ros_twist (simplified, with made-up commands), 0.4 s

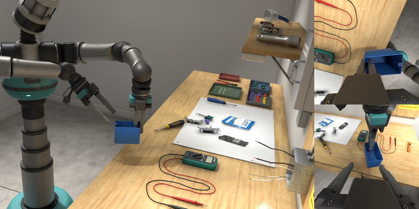R 439 235 1083, 40 61 -68, 82 -58 -4, 80. L 518 326 1045, 1 0 -100, -37 -93 -1, 9. Camera 1481 -120 1589, -82 44 -38, 44 89 8

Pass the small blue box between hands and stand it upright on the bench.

right_twist: {linear: {x: 0.010, y: 0.026, z: -0.014}, angular: {x: 0.09, y: -0.17, z: 0.21}}
right_gripper: {position: 0.080}
left_twist: {linear: {x: -0.025, y: 0.037, z: 0.002}, angular: {x: -0.01, y: 0.01, z: -0.31}}
left_gripper: {position: 0.007}
